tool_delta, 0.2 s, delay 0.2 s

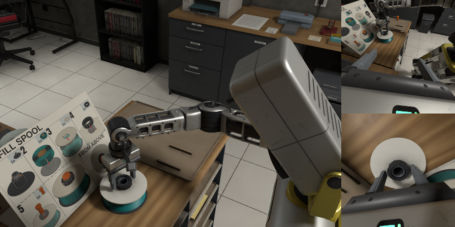R -140 798 745, 0 100 0, -76 0 -65, 66. L -100 603 288, 18 44 88, 94 18 -28, 110. Base. Camera 1675, 1 58 82, 100 -2 0

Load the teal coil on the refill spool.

R500499500500500409500 L500500500 B500500500
